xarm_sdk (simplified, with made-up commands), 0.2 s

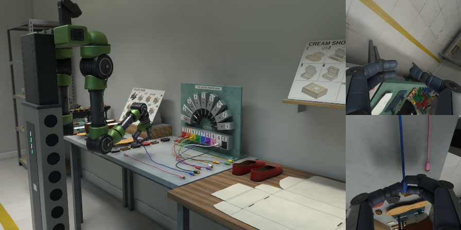R 426 -65 70, -12 29 -95, -99 9 15, 3, tips 0 -9 125, 12 10 130, -12 12 131. L 142 703 141, -13 45 -88, -45 76 46, 23, tips 0 20 130, 12 -19 130, -12 -19 130. Base. Camera -634 -1623 564, 64 75 -17, 76 -65 -1
right.set_servo_cartesian([426.3, -64.7, 70.3, 171.2, 16.1, -97.6])
right.set_gripper_position(22)
right.move_thumb(0.0, -9.1, 125.4)
right.move_index(11.5, 10.4, 130.2)
right.move_middle(-11.5, 12.1, 130.7)
left.set_servo_cartesian([142.2, 703.0, 140.6, 152.4, 5.9, -152.4])
left.set_gripper_position(152)
left.move_thumb(0.0, 20.4, 129.6)
left.move_index(11.5, -19.3, 130.2)
left.move_middle(-11.5, -19.3, 130.2)
base.move(0.0, 0.0, 0.0)

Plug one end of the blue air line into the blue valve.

right.set_servo_cartesian([468.5, -102.3, 99.6, 171.4, 14.5, -110.0])
right.set_gripper_position(0)
right.move_thumb(0.0, 5.2, 115.9)
right.move_index(11.5, -4.5, 120.8)
right.move_middle(-11.5, -3.5, 121.2)
left.set_servo_cartesian([142.4, 703.0, 140.6, 152.4, 5.8, -152.4])
left.set_gripper_position(155)
left.move_thumb(0.0, 20.6, 129.6)
left.move_index(11.5, -19.5, 130.4)
left.move_middle(-11.5, -19.5, 130.4)
base.move(0.1, 0.0, 0.0)
